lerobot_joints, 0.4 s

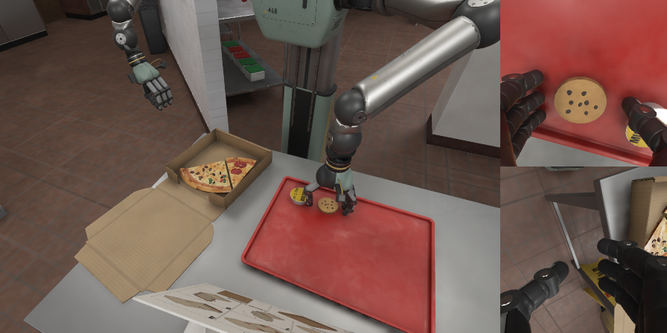R joints 103 70 -117 106 -59 20 38, 478 -313 1016, 1 43 -90, 1 90 43, 29, tips 0 -25 145, 23 23 146, 0 22 146, -23 22 147. L joints 95 56 -124 102 -59 -3 -108, 479 354 903, 0 -1 -100, 47 -88 1, 79, tips 0 49 145, 23 -48 147, 0 -48 147, -23 -48 147. Torso joints 843. Base. Camera 1025 495 1526, -59 -45 -67, -58 81 -3
{"right_j1.pos": 103.2, "right_j2.pos": 70.1, "right_j3.pos": -117.0, "right_j4.pos": 106.0, "right_j5.pos": -59.1, "right_j6.pos": 20.4, "right_j7.pos": 38.4, "right_grip.pos": 23, "right_thumb_x.pos": 0.0, "right_thumb_y.pos": -24.5, "right_thumb_z.pos": 144.7, "right_index_x.pos": 23.0, "right_index_y.pos": 22.6, "right_index_z.pos": 146.3, "right_middle_x.pos": 0.0, "right_middle_y.pos": 22.3, "right_middle_z.pos": 146.1, "right_ring_x.pos": -23.0, "right_ring_y.pos": 22.3, "right_ring_z.pos": 146.9, "left_j1.pos": 95.0, "left_j2.pos": 56.2, "left_j3.pos": -124.5, "left_j4.pos": 101.7, "left_j5.pos": -59.2, "left_j6.pos": -3.1, "left_j7.pos": -108.2, "left_grip.pos": 63, "left_thumb_x.pos": 0.0, "left_thumb_y.pos": 49.1, "left_thumb_z.pos": 144.7, "left_index_x.pos": 23.0, "left_index_y.pos": -47.6, "left_index_z.pos": 146.7, "left_middle_x.pos": 0.0, "left_middle_y.pos": -47.7, "left_middle_z.pos": 146.6, "left_ring_x.pos": -23.0, "left_ring_y.pos": -47.7, "left_ring_z.pos": 146.8, "t1.pos": 843.0, "forward.pos": 0.0, "left.pos": 0.0, "turn_left.pos": 0.0}

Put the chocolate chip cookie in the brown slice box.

{"right_j1.pos": 103.2, "right_j2.pos": 70.1, "right_j3.pos": -117.0, "right_j4.pos": 106.0, "right_j5.pos": -59.1, "right_j6.pos": 20.4, "right_j7.pos": 38.4, "right_grip.pos": 24, "right_thumb_x.pos": 0.0, "right_thumb_y.pos": -25.0, "right_thumb_z.pos": 144.9, "right_index_x.pos": 23.0, "right_index_y.pos": 22.8, "right_index_z.pos": 146.2, "right_middle_x.pos": 0.0, "right_middle_y.pos": 22.7, "right_middle_z.pos": 146.2, "right_ring_x.pos": -23.0, "right_ring_y.pos": 22.2, "right_ring_z.pos": 146.5, "left_j1.pos": 94.8, "left_j2.pos": 56.2, "left_j3.pos": -124.5, "left_j4.pos": 101.5, "left_j5.pos": -58.9, "left_j6.pos": -3.3, "left_j7.pos": -108.3, "left_grip.pos": 57, "left_thumb_x.pos": 0.0, "left_thumb_y.pos": 44.1, "left_thumb_z.pos": 144.7, "left_index_x.pos": 23.0, "left_index_y.pos": -42.6, "left_index_z.pos": 146.7, "left_middle_x.pos": 0.0, "left_middle_y.pos": -42.7, "left_middle_z.pos": 146.6, "left_ring_x.pos": -23.0, "left_ring_y.pos": -42.8, "left_ring_z.pos": 146.8, "t1.pos": 842.9, "forward.pos": 0.0, "left.pos": 0.0, "turn_left.pos": 0.0}
